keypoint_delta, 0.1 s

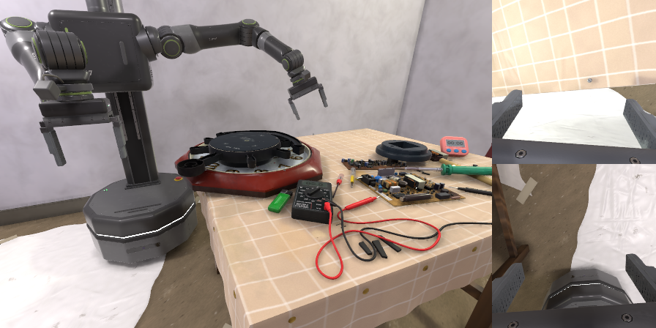R -347 152 465, 0 100 0, -95 0 -32, 110. L 267 137 934, 40 91 -5, -92 40 -2, 110. Camera 795, -1 36 93, 100 3 0

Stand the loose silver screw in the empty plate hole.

R500500500500501500500501500 L504503500530484497458520505
